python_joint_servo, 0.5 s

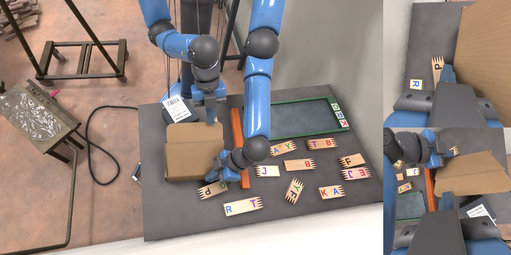R joints -31 22 104 -2 -102 22, 548 53 1082, 37 18 -91, 15 -98 -13, 0. L joints -4 42 40 30 -69 -91, 707 66 935, 21 -48 -85, -98 -9 -19, 0. Torso joints 785. Base. Camera 855 -21 1662, -43 2 -90, -3 100 3
right.servo_j([-0.533, 0.389, 1.818, -0.034, -1.789, 0.389])
right.gripper.move(0.000)
left.servo_j([-0.073, 0.740, 0.692, 0.524, -1.200, -1.592])
left.gripper.move(0.000)
torso.move(0.785)
base.move(0.000, 0.000, 0.000)

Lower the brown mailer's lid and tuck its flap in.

right.servo_j([-0.633, 0.118, 1.966, -0.235, -1.360, 0.445])
left.servo_j([-0.072, 0.743, 0.687, 0.524, -1.198, -1.592])
base.move(0.000, 0.000, -0.001)
